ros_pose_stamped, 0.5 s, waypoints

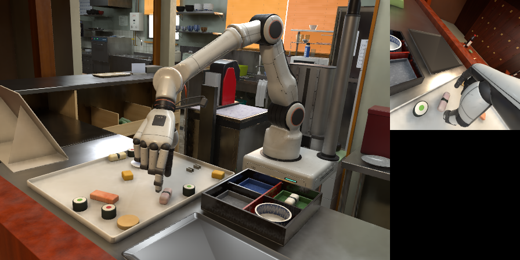R 677 -78 1006, 0 1 -100, 87 50 0, 51, tips 21 17 177, 21 116 178, 9 61 105, -14 57 94, -31 55 84. Base. Camera 1295 524 1407, -75 -60 -28, -64 77 5
pose: {position: {x: 0.6771, y: -0.0785, z: 1.0064}, orientation: {x: -0.501, y: -0.865, z: -0.002, w: 0.004}}
gripper: {position: 0.0507}
thumb: {thumb_x: 0.0209, thumb_y: 0.0167, thumb_z: 0.1768}
index: {index_x: 0.0213, index_y: 0.1160, index_z: 0.1780}
middle: {middle_x: 0.0092, middle_y: 0.0614, middle_z: 0.1053}
ring: {ring_x: -0.0142, ring_y: 0.0573, ring_z: 0.0937}
little: {little_x: -0.0306, little_y: 0.0553, little_z: 0.0842}
base: {forward: 0.0000, left: 0.0000, turn_left: 0.000}

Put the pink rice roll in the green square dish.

pose: {position: {x: 0.6718, y: -0.0736, z: 0.9661}, orientation: {x: -0.498, y: -0.867, z: -0.002, w: 0.004}}
gripper: {position: 0.0503}
thumb: {thumb_x: 0.0208, thumb_y: 0.0166, thumb_z: 0.1768}
index: {index_x: 0.0213, index_y: 0.1161, index_z: 0.1780}
middle: {middle_x: 0.0092, middle_y: 0.0609, middle_z: 0.1045}
ring: {ring_x: -0.0143, ring_y: 0.0578, ring_z: 0.0933}
little: {little_x: -0.0302, little_y: 0.0556, little_z: 0.0838}
